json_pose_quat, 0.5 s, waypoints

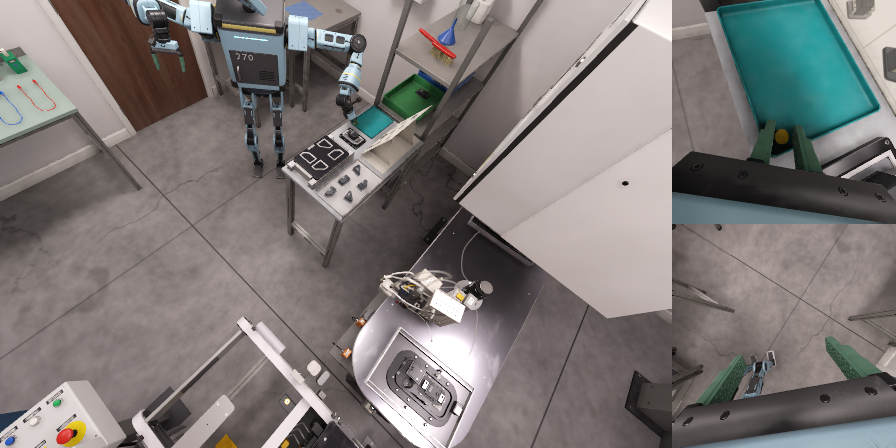R 279 -394 314, 28 0 -96, -1 -100 0, 110. L 239 638 24, -12 56 -82, 98 21 0, 25. Base. Camera 1675 254 1337, -45 14 -88, 5 99 14
{"right": {"position": [0.279, -0.394, 0.314], "rotation": [0.001, 0.990, -0.003, 0.143], "gripper": 0.110}, "left": {"position": [0.239, 0.638, 0.024], "rotation": [0.232, -0.601, -0.741, -0.189], "gripper": 0.025}, "base": [0.000, 0.000, 0.000]}

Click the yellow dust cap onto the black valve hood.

{"left": {"position": [0.239, 0.638, 0.022], "rotation": [0.232, -0.602, -0.741, -0.189], "gripper": 0.000}}
